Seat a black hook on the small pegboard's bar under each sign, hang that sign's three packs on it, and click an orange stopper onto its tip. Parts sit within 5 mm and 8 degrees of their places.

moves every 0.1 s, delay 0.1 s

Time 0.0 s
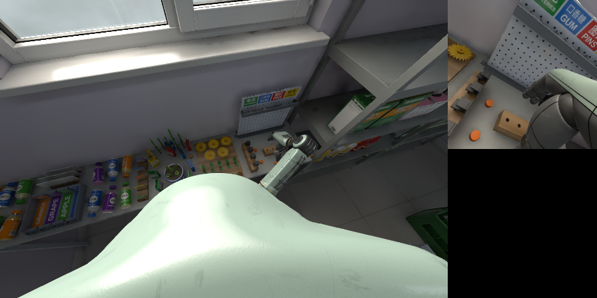C560 R572682356500600500486500599115t519487648i527625649m505626650r484626645e524655271

hold
B495500500
B484500500
B471500500
B466500500
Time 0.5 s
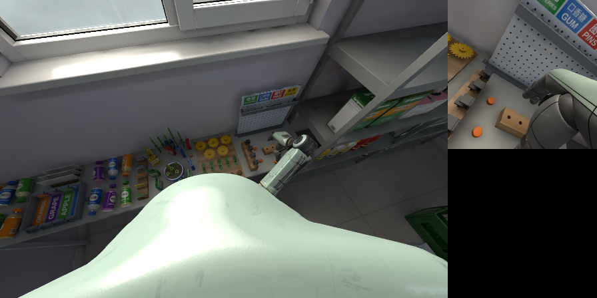C560 R573683355500600499486501599115t519487648i527625649m505626650r484626645e524655270

B470500500
B482500500
hold
hold
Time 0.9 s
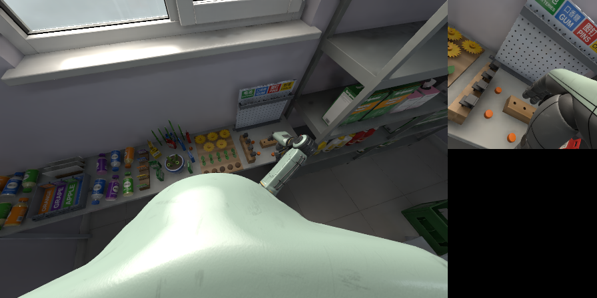C560 R572681357500600501486499599115t519487648i527625649m505626650r484626645e524655273

hold
hold
hold
hold
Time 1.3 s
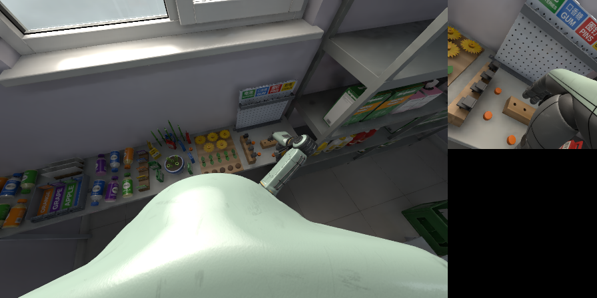C560 R572682356500600500486500599115t519487648i527625649m505626650r484626645e524655271

hold
hold
Rm500498500
Ri497500500m500477498r500488501
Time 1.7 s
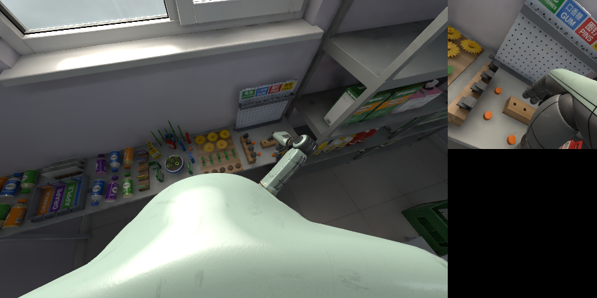C560 R573682356500600500486500599115t519487648i527625649m505626650r484626645e524655270

Ri495500500m501448482r500451492
Ri493500499m502436455r502430465
Rm502454450r503441438
Rm502480465r504473445
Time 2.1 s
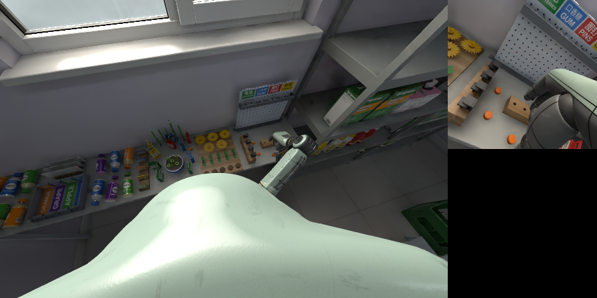C560 R573682356500600500486500599086t519487647i521622649m506562618r484562624e524655270

Rm501496486
Rm500498492r500500491
Ri500501500m500500494
R499500500501499500500t500503501i500497500
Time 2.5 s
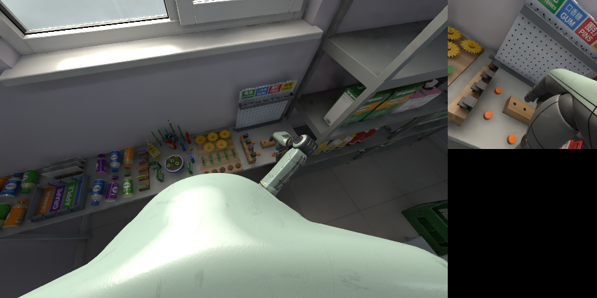C560 R572682356500600500486500599081t520487647i520621650m508552592r487548580e524655271

R498500500501497499500t500507501i500493500
R496499500503494498500t500510501i500491500
R494499501505490496500t500511500i500491500
R492500501507487495500t500510500i500490500
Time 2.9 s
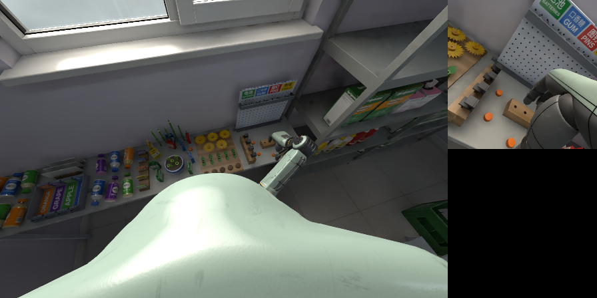C560 R571682357502600504479497598068t520496649i520612650m508553590r487548580e524655270

R490500501507486495500t500510500i500489500
R490499501508486495500t500511500i500489500
R491499501508485495500t500511500i500490500
R491500501507485496500t500511500i500490500
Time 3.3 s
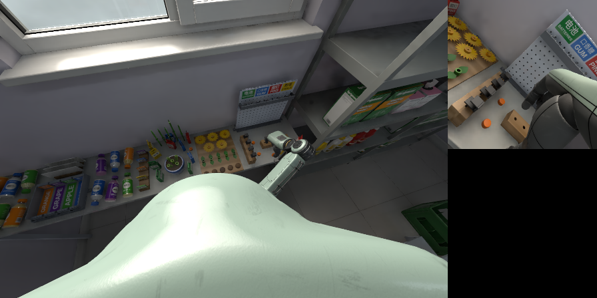C560 R568681358509598516458489590048t520509649i520599650m508553590r487548580e522657267

R491500501507485496500t500510500i500489500
R491500501508485495500t500510500i500494500
R491500501508485495500t500510500i500495500
R491500501508485495500t500502499i500496499
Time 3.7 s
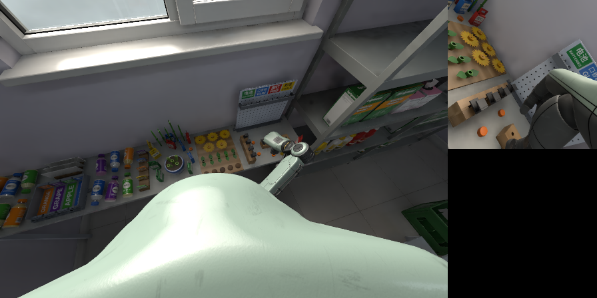C560 R563681359511595530438483576030t520522649i520588650m508553589r487548580e521657266

R492500501507486495500t501513498i502482497m500500497r500500497
R492500501507486495500t499500500i500498500m500500501r499500500
R492500502508485496500t500502501m500500501r500500501
R492500502508485496500
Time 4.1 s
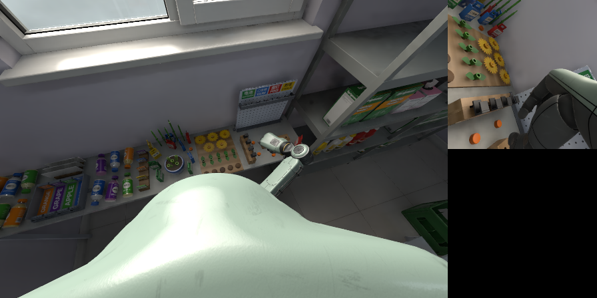C560 R560681360510590543421481558018t520529648i521579649m508552589r486548579e521657265

R492500501507485495500
R491500501507485495500i499501500
R492500501508485495500
R492500502508485495500
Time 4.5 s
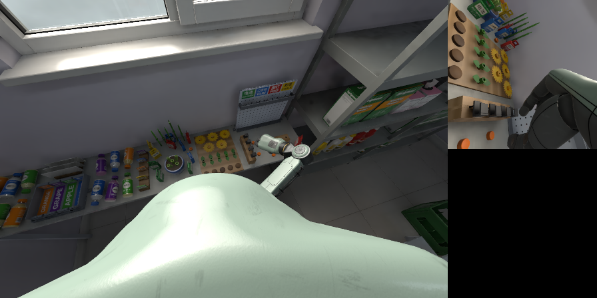C560 R556681361505583555408482536021t520528649i520584650m508553590r487548580e522657266

R492500502507485495500
R492500502507485495500
R492500501507485495500
R493500502507485495500
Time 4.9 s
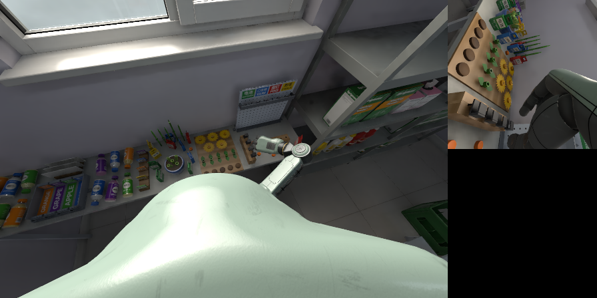C560 R552680362497576565402487512021t520528649i520584650m508553590r487548580e523656268

R493501502507486495500
R492500502508486495500
R492500502508485495500
R494500502506487496500
